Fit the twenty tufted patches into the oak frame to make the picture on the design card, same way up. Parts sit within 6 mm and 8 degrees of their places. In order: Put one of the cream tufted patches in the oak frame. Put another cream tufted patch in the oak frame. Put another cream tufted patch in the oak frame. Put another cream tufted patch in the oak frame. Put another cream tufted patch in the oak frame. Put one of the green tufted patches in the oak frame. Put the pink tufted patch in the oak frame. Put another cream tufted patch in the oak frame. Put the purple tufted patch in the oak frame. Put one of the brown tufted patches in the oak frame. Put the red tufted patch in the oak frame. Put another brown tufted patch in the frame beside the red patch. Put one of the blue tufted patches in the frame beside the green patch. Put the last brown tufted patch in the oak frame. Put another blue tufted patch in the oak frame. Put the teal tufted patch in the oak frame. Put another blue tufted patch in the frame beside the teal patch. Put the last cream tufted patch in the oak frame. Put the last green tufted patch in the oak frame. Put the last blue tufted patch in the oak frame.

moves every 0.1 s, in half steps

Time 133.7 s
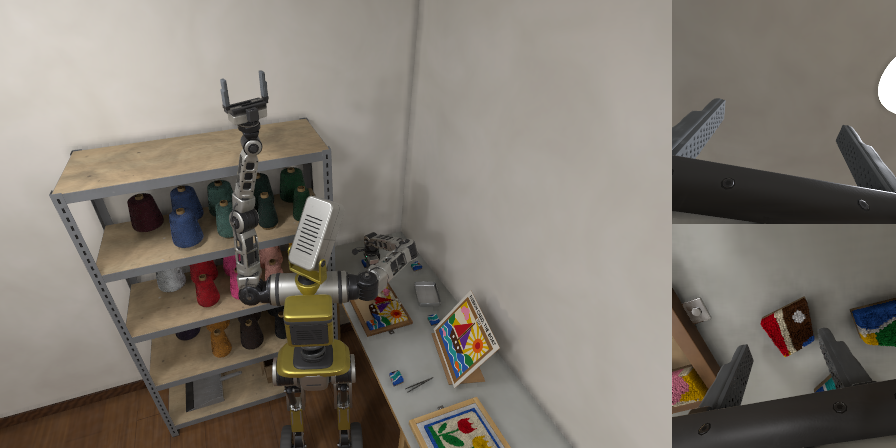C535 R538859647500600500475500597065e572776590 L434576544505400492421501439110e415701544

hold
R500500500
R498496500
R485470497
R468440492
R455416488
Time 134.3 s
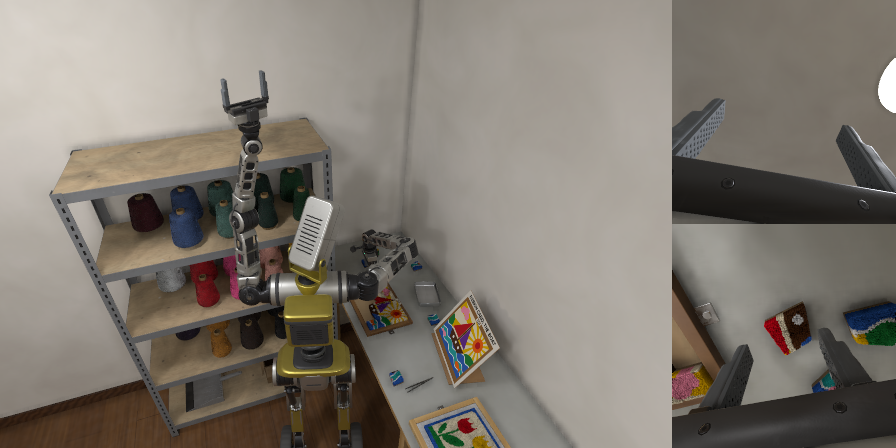C535 R535853647500600500475500597065e573773590 L434576544505400492421501439110e415701544

R453408486e494454503
R462426491e493460503
R474452493
R489476496
hold
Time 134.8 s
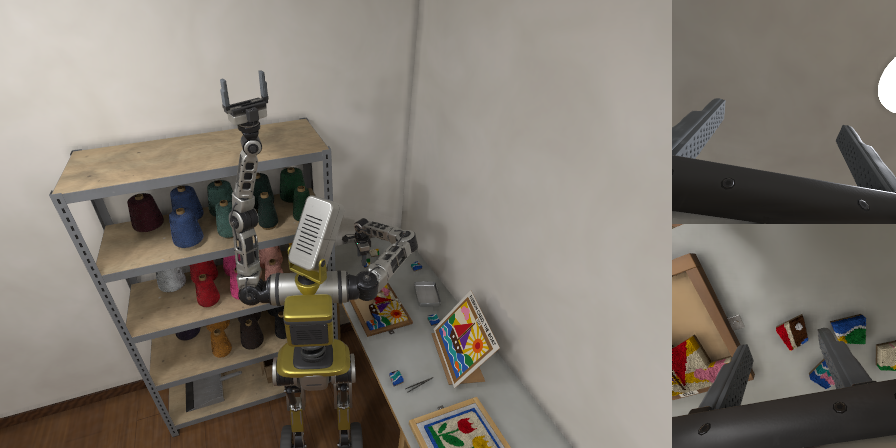C535 R526836644500600501475500597065e572765590 L434576544505400492421501439110e415700545

hold
hold
R513532506
R527564511
R537588515500498500500
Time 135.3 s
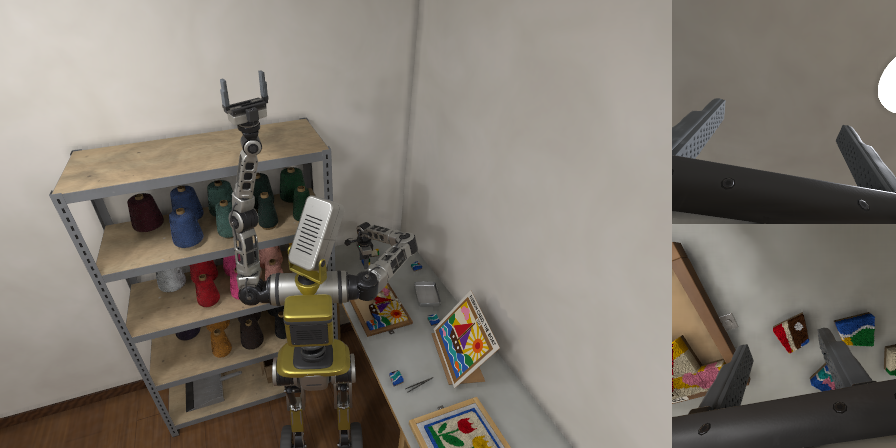C535 R530845646500600500474500597065e572768591 L434576544505400492421501439110e415700545

R540592517500496500500
R531574513
R520548509
R509524504
R502506502
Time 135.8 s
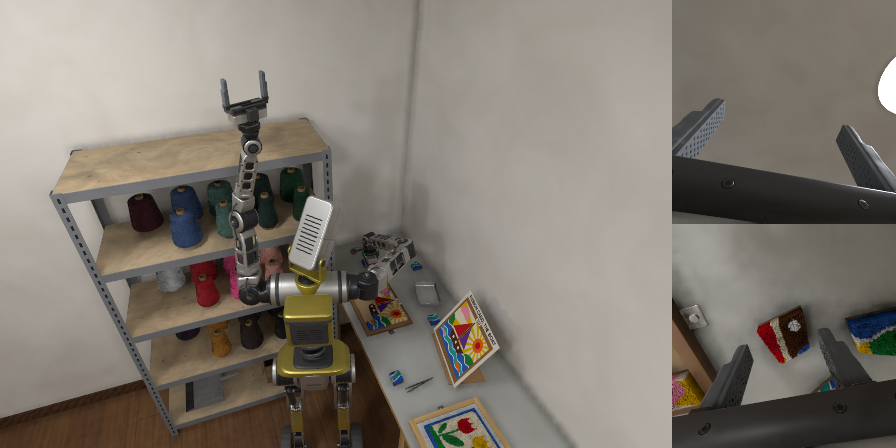C535 R536860648500600500473500596065e571777592 L434576544505400492421501439110e415700545

hold
hold
R485470497
R468436492
R457414488e500454500
R453408486e496452499
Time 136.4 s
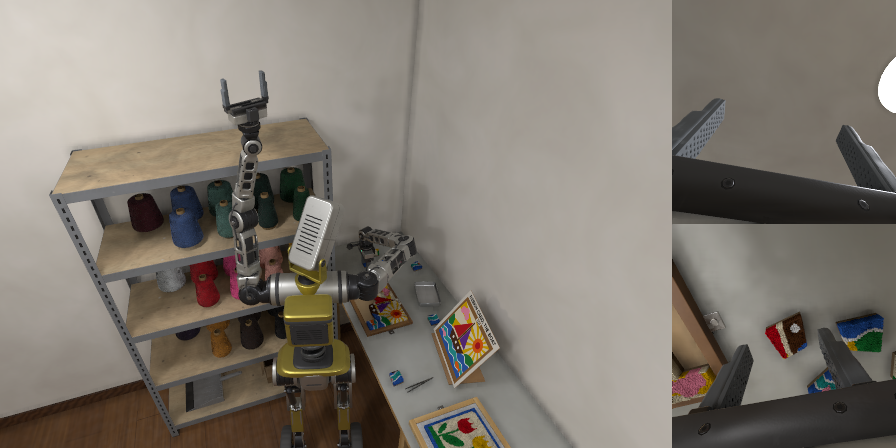C535 R530848647500600500473500596065e571771591 L434576544505400492421501439110e415700545

R461426489e494464501
R474452493
R487476496
hold
hold
hold
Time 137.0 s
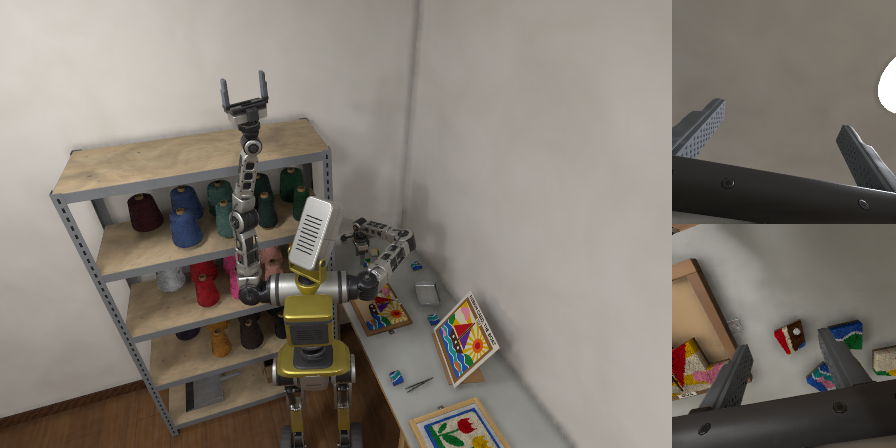C535 R524836645500600500473500596065e570765592 L434576544505400492421501439110e415701544

R517532503
R532564508
R543586512
R548592516
R539574511
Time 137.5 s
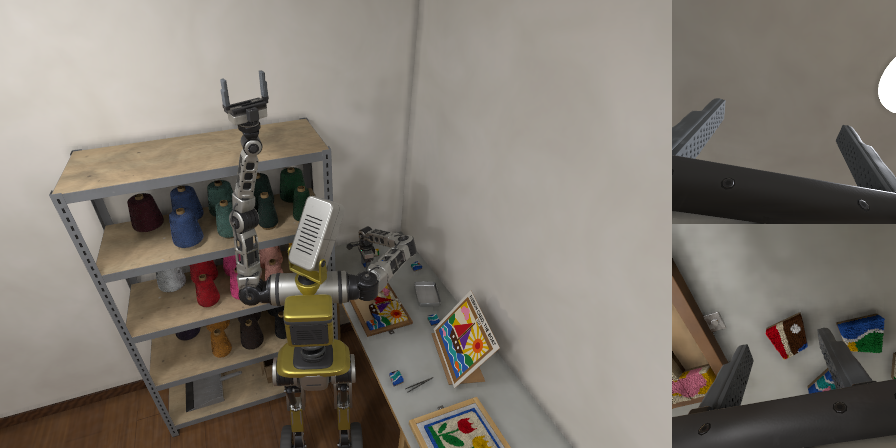C535 R533853648500600500473500596065e571774592 L434576544505400492421501439110e415701544

R524548508
R511524504
hold
hold
hold
hold
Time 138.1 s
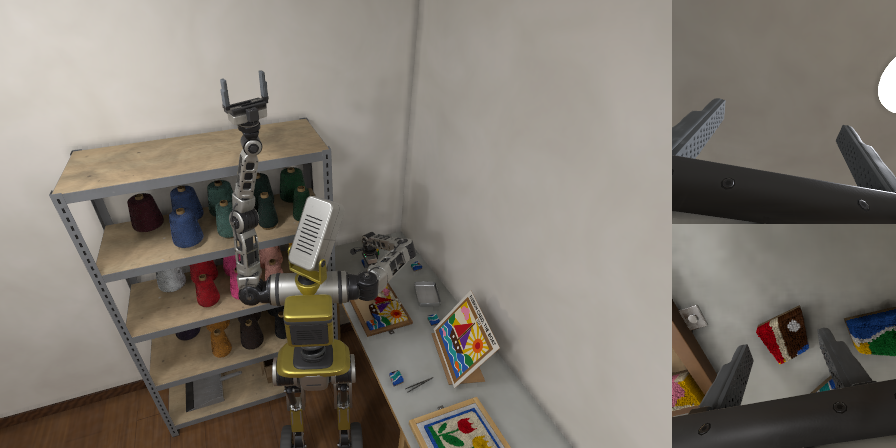C535 R536860648500600500473500596065e571777592 L434576544505400492421501439110e415701544

R485468495
R468436492
R457414488e498454500
R453408486
R461426489
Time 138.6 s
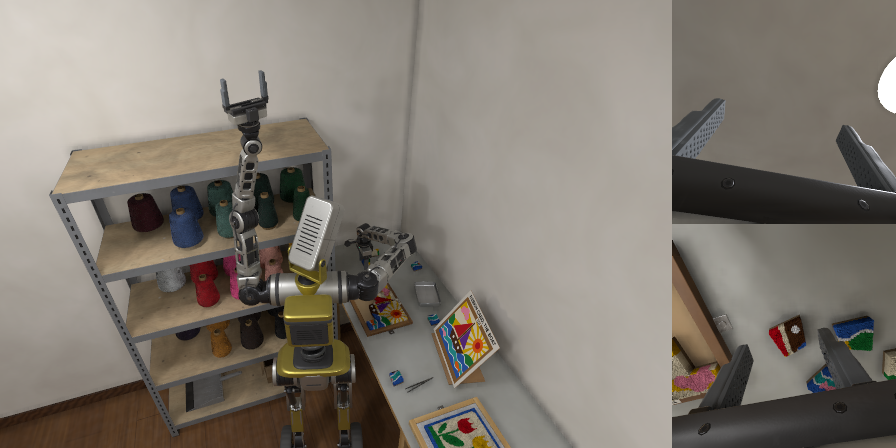C535 R527842646500600500473500596065e571768592 L434576544505400492421501439110e415701544

R474452493
R487476496
hold
hold
hold
R517532505
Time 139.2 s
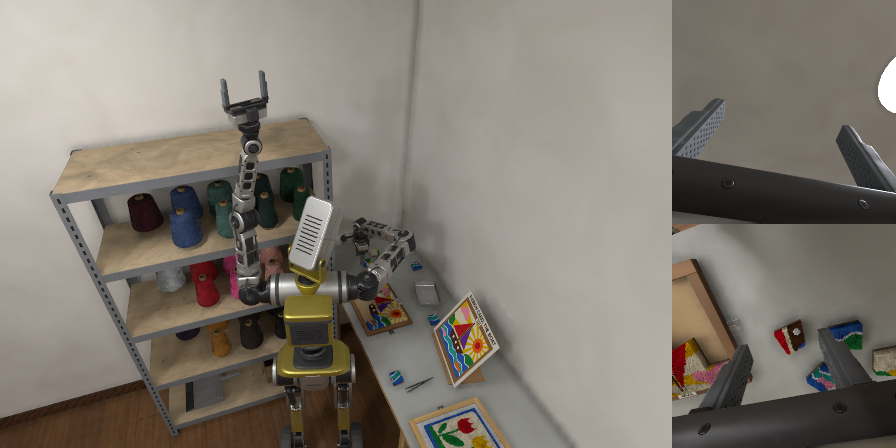C535 R524836645500600500473500596065e570765592 L434576544505400492421501439110e415701544

R534564510
R545586512
R547592514
R537576511
R524548508
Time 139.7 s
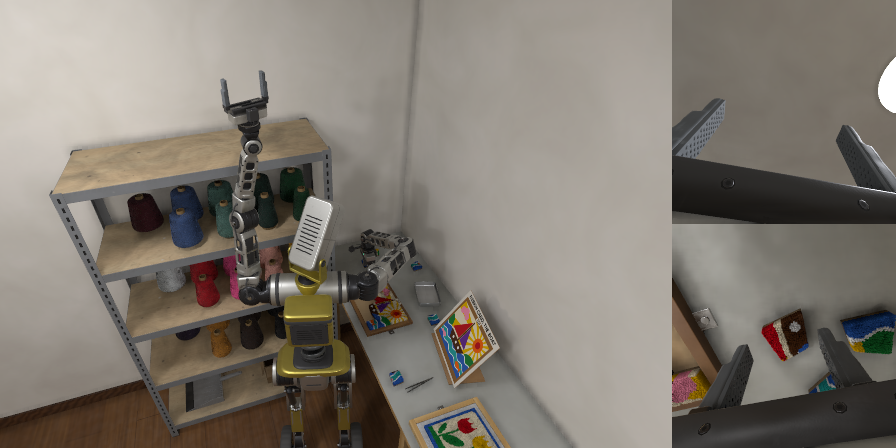C535 R535857648500600499473500596065e571776592 L434576544505400492421501439110e415701544

R511522504
R504506499
hold
hold
hold
hold
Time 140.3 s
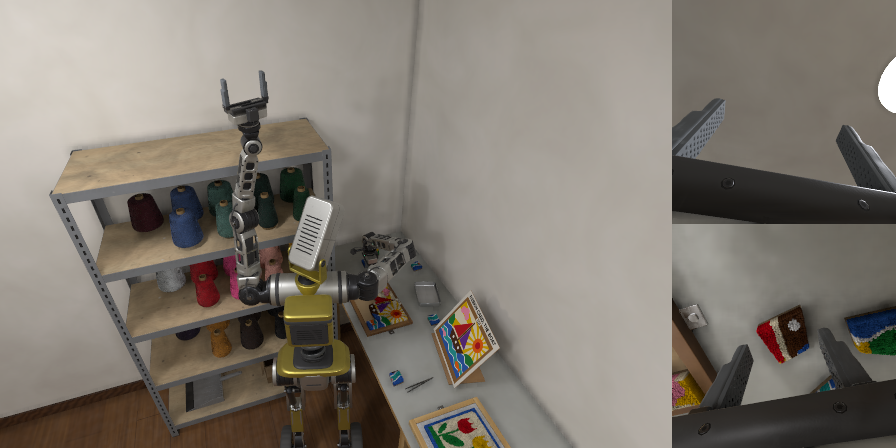C535 R536860648500600500473500596065e571777592 L434576544505400492421501439110e415701544

R483470497e500478502
R468436492
R455414488
R453408486
R461426489
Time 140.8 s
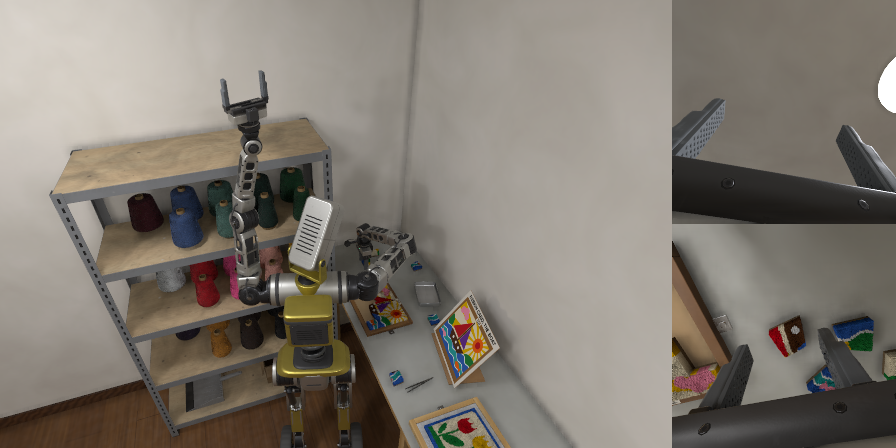C535 R527842646500600500473500596065e571768592 L434576544505400492421501439110e415701544

R476452492
R489478496
hold
R500500500
R500500500
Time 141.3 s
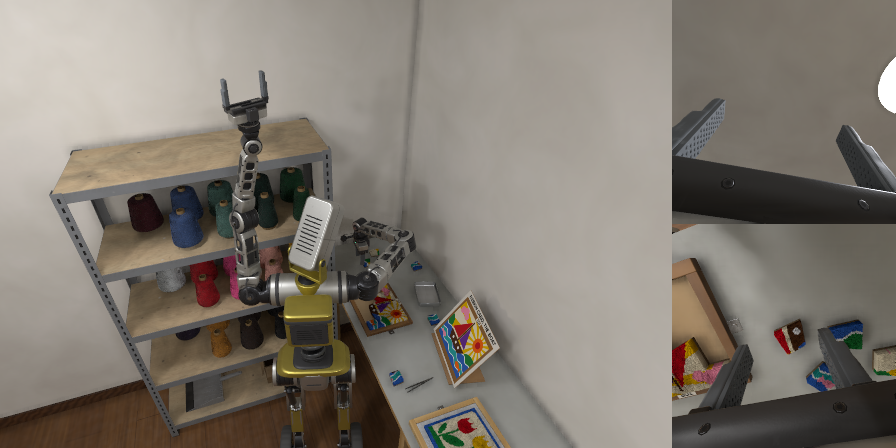C535 R524836645500600500473500596065e570766592 L434576544505400492421501439110e415701544

R502506500
R515532505
R532560510
R543584512
R547592514
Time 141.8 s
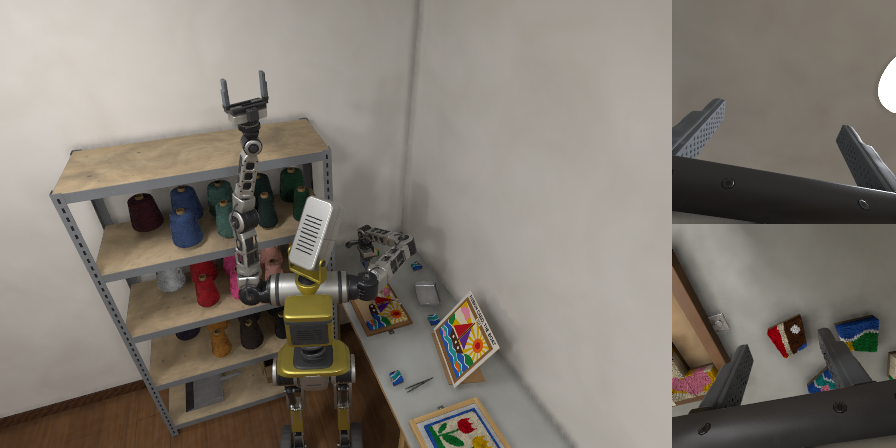C535 R531851647500600500473500596065e571771592 L434576544505400492421501439110e415701544

R538574509e498528500
R526548507
R511522504
R502506500
R500500500
hold
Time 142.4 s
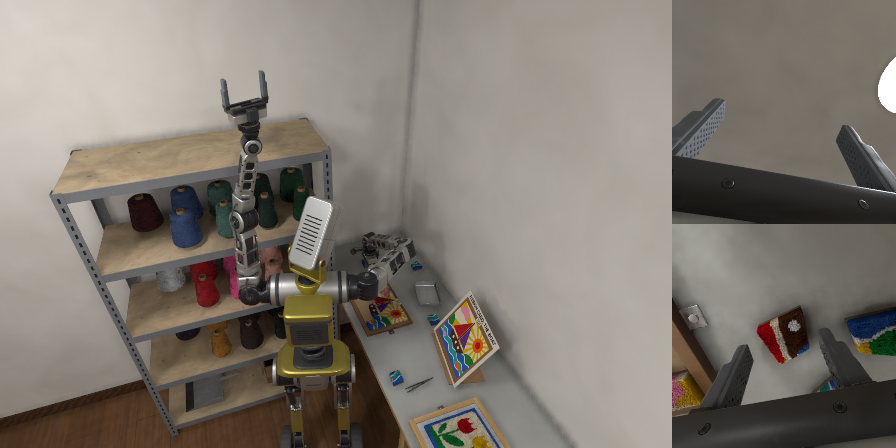C535 R536860648500600500473500596065e571776592 L434576544505400492421501439110e415701544

R500502500500502500496
R500510500
R500518500
R500518500
R500512502
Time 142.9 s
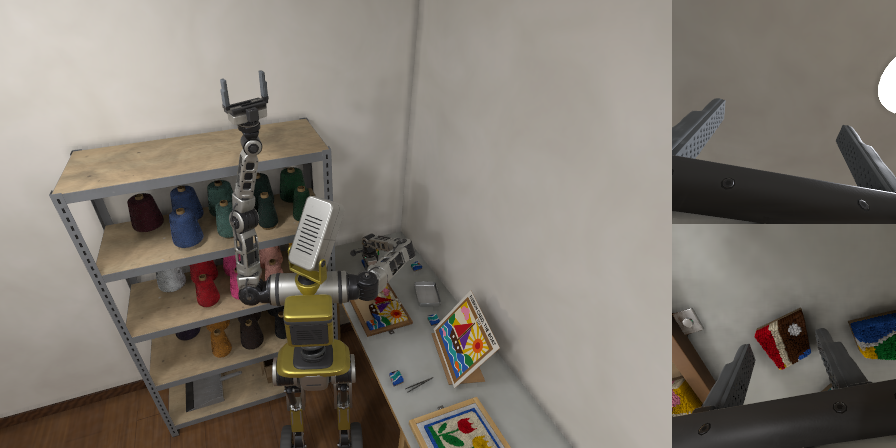C535 R536863648500600500474500597061e570778592 L434576544505400492421501439110e415701544

hold
hold
R500500500500500500482
hold
hold
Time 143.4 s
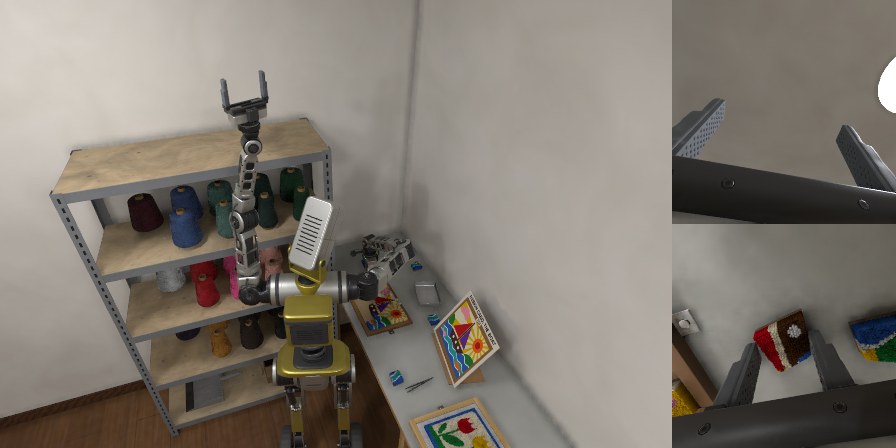C535 R536863649500600500474500597047e570778592 L434576544505400492421501439110e415701544

hold
hold
R500500498500500500496
hold
R502500500
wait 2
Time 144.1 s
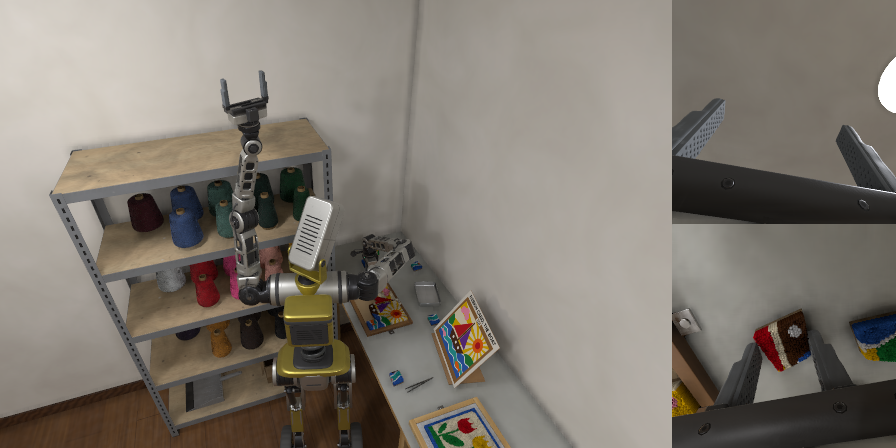C535 R536863649500600500474500597046e570778592 L434576544505400492421501439110e415701544

hold
R500472500
R500444498500498500500
R498444490500484500500
R500458476500468500500
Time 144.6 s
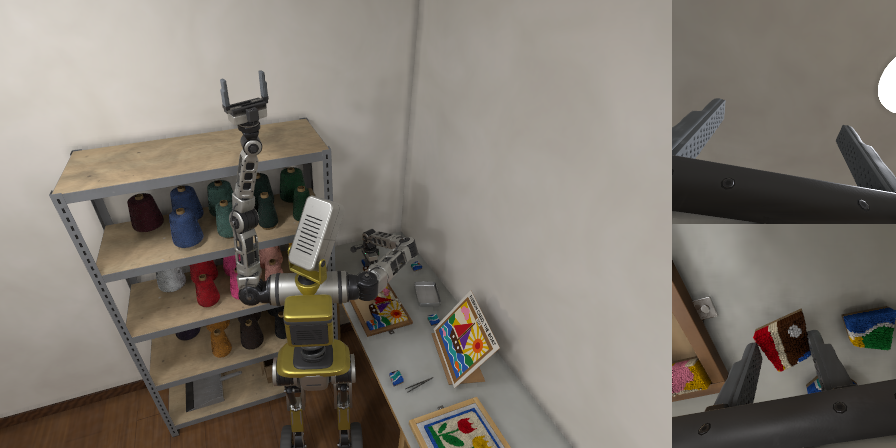C535 R536854647500600500465500594046e572774590 L434576544505400492421501439110e415701544

R501466451500450500500
R501470429500434500500
R500480414498428500500
R500494411498428500500
R500502411498428500500e536494453
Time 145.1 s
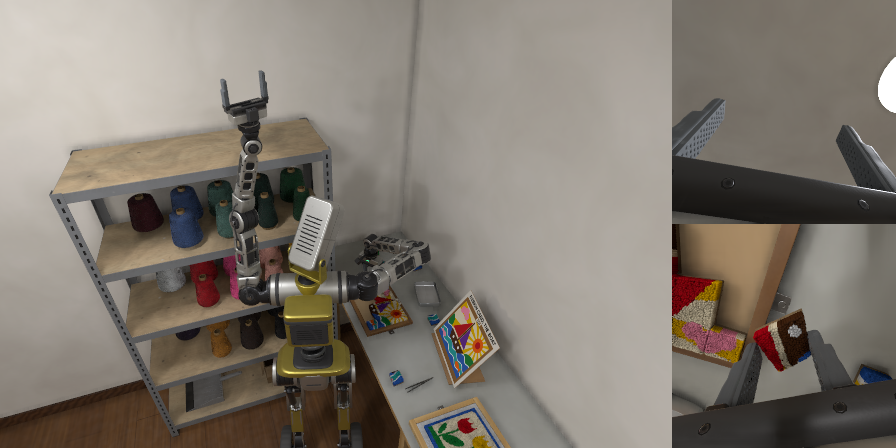C535 R536848626500600501416499555046e584771579 L434576544505400492421501439110e415701544

R499502409498428498500e534494453
R499500409500428498500e532500451
R500504413500430500500e529504450
R500514425498436500500
R501526441498446500500
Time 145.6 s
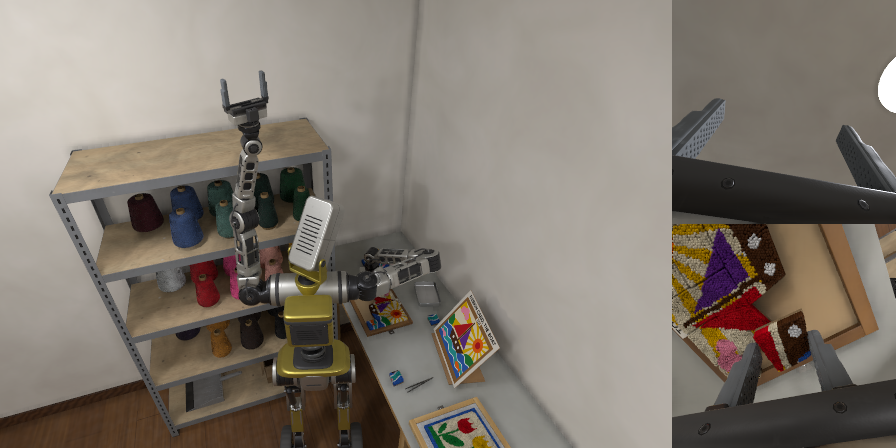C535 R536850603500600501400500492046e592771566 L434576543505400492421501439110e415701544

R501528461498462500500
R500520480500476500500
R501510492500488500500
R500504498
hold
hold
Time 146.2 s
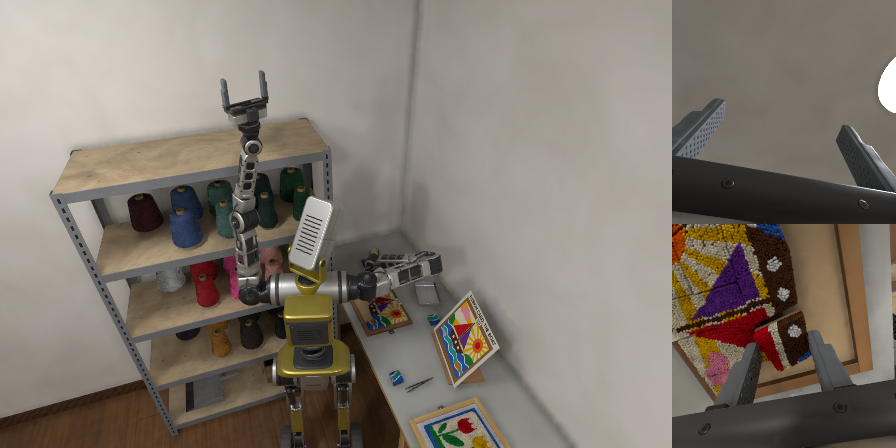C535 R536854599500600500403500476046e594773563 L434576544505400492421501439110e416701544

R500512502500498498500
R500522502499496496500
R500522502
R498516500500500498500
R500514500502500491500
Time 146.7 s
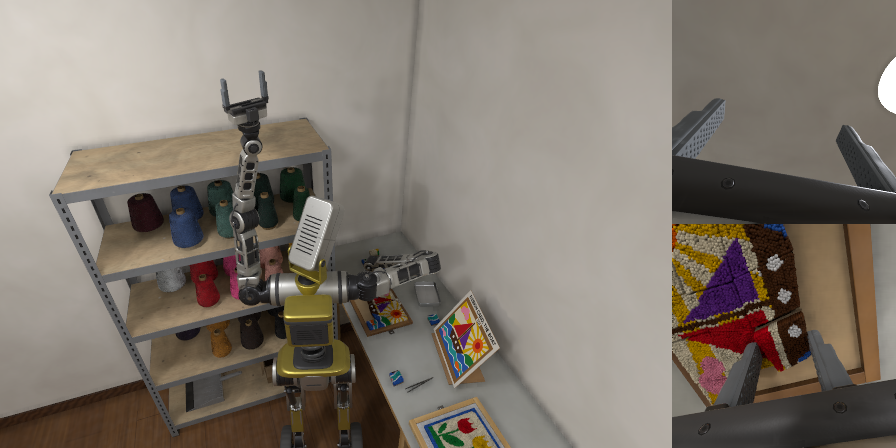C535 R536858599502600500403502475046e592774566 L434576544505400492421501439110e416701544

R502512498505500485500
R502510498506500487500
R500506498502500491500
hold
R500500500
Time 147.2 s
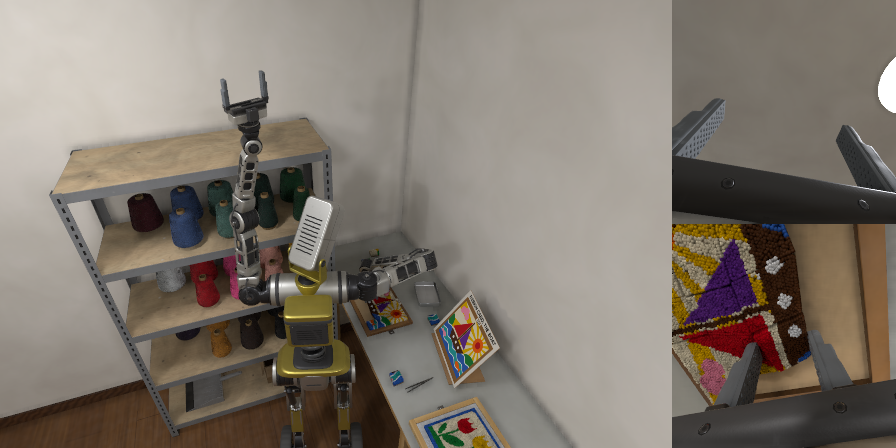C535 R536861599511599503404512475046e589775571 L434576544505400492421501439110e416701544

hold
hold
R500500500500500500515
R500500500500500500510
hold
hold
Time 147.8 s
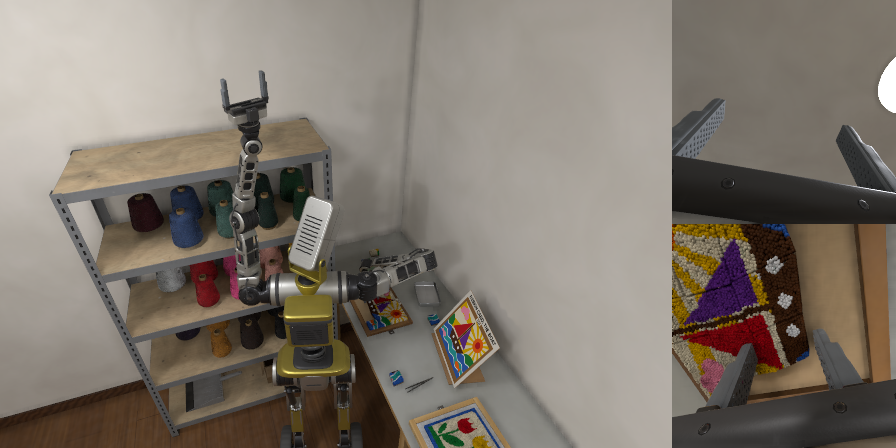C535 R536861599511599503404512475056e590775571 L434576544505400492421501439110e416701544

hold
hold
R498482498496500513500
R496464499494504523510
R501464504495518517500
R508470509495536505500
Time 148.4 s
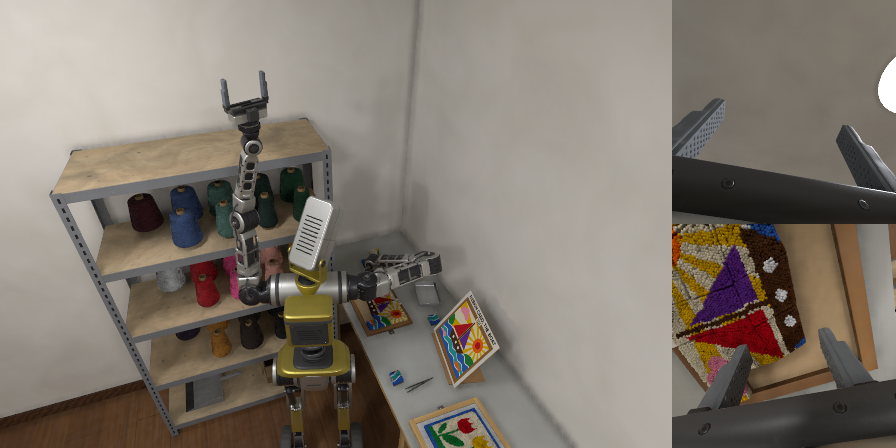C535 R536854599500600499401500484066e593773564 L434576543505400492421501439110e416701544

R518470521496556499500
R530470529494572499500e504486489
R537478536492580501500
R538486540494580503500
R538494542494580503500
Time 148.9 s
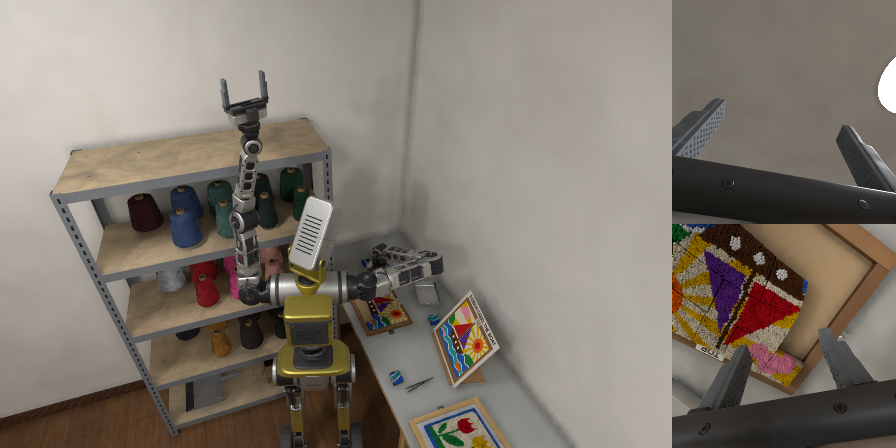C535 R545848608496600494415500553066e594771561 L434576544505400492421501439110e416701544

R540500541494580503500
R541502543495580505500
R539500546497580505500
R539500546499580504500e500496500
R539500546499580506500e500494500
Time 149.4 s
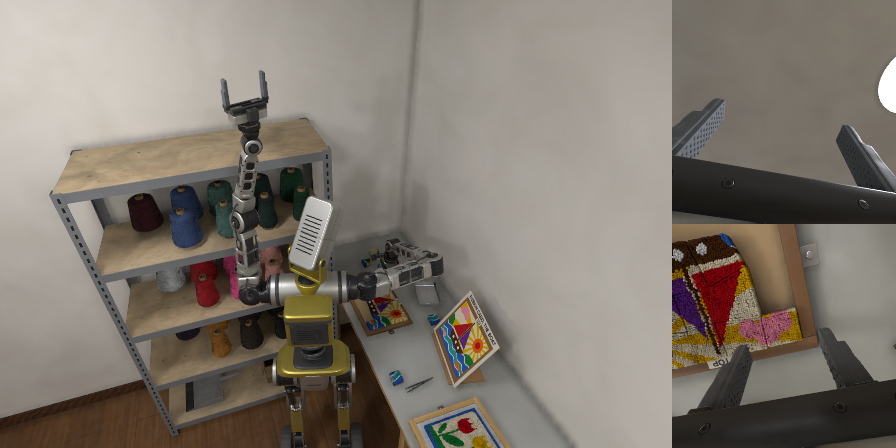C535 R556848620487599497477500597066e595772561 L434576544505400492421501439110e415701544

R539498546499580508500
R541500545501580506500
R541500547501580506500
R541500547503580506500
R541500547503580506500
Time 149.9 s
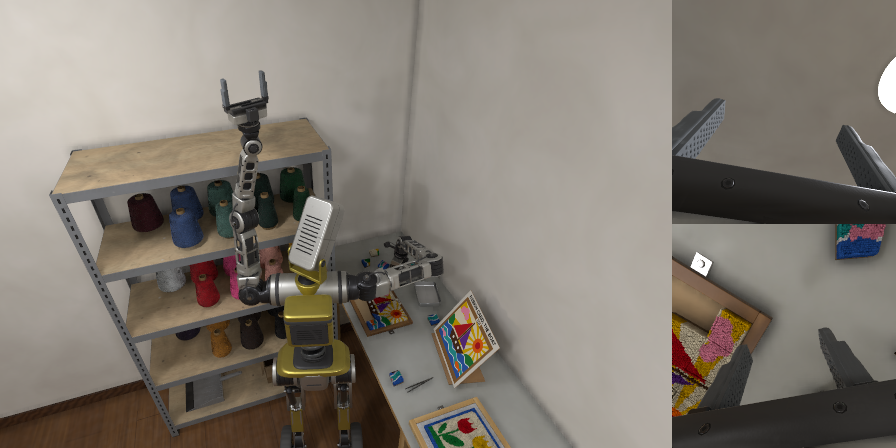C535 R568848633483598510552500586066e595772561 L434576544505400492421501439110e415701544

R543498547505580505500
R544498549507580503500
R546500548507580503500e494494513
R545500547507580503500e491492518
R547500546507580503500e490496520
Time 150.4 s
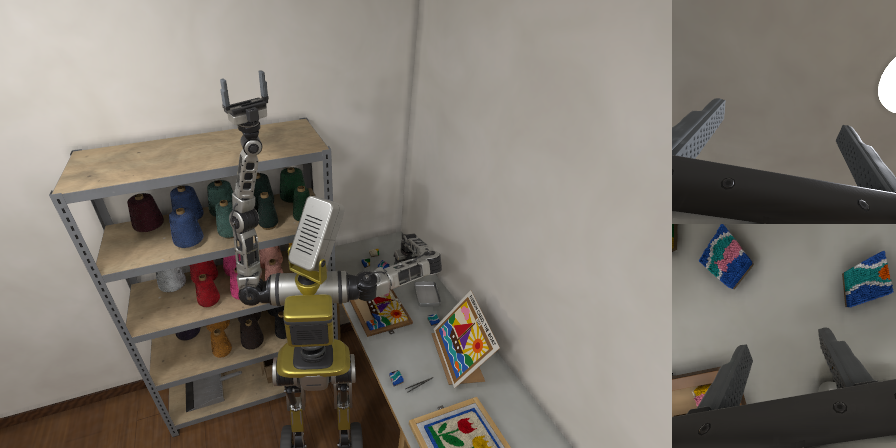C535 R580848647493596526597500525066e593772564 L434576544505400492421501439110e415701544

R547506544506580501500e487500527
R546514542508582499500e482502534
R546518542508582499500e477502541
R546520540507580497500
R546522538505580495500
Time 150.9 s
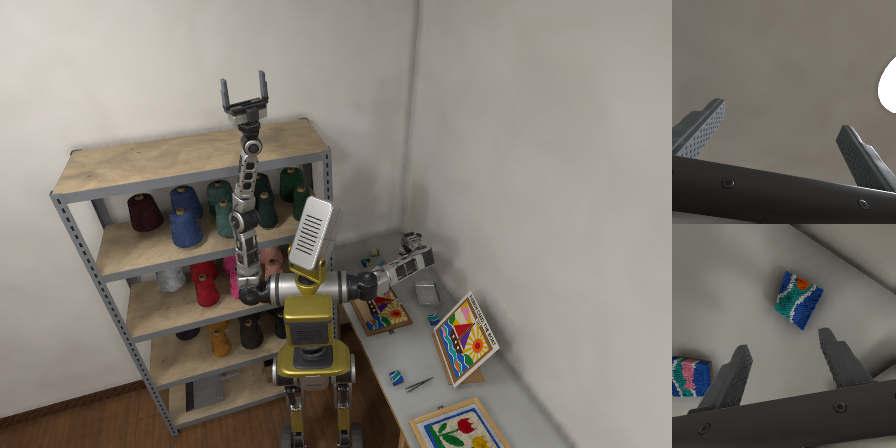C535 R593852658517595528586500450066e587772574 L434576544505400492421501439110e415701544

R543522537505580495500
R538522530505572495500
R531522523505560495500
R519520513504544497500
R509516506502528498500
